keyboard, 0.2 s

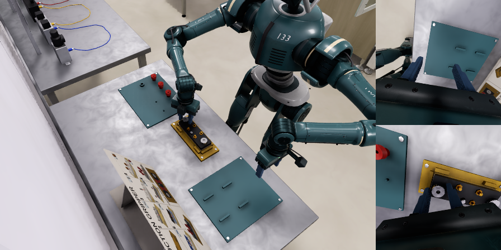R -9 971 806, 0 100 1, 89 0 -45, 36. L 273 868 502, 0 100 0, -82 0 -57, 69. Base. Camera 1035, 0 78 62, 100 0 0

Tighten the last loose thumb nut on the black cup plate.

R> q25
